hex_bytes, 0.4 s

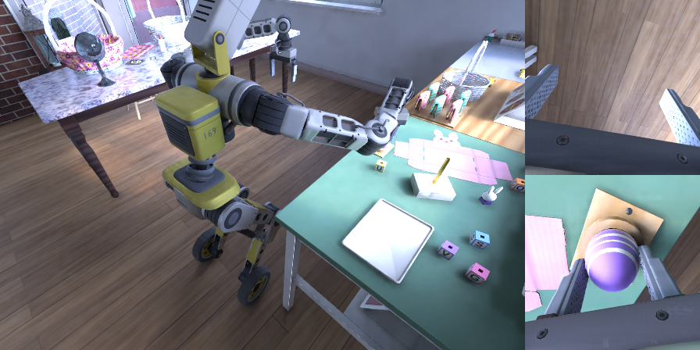R 465 597 839, 0 100 0, -99 0 16, 54. L 76 459 1151, 0 100 0, -75 0 66, 110. Base. Camera 652, -2 69 73, 100 4 0

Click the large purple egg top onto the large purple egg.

7FF7FC7A1800800800982800800800800800800000800800800
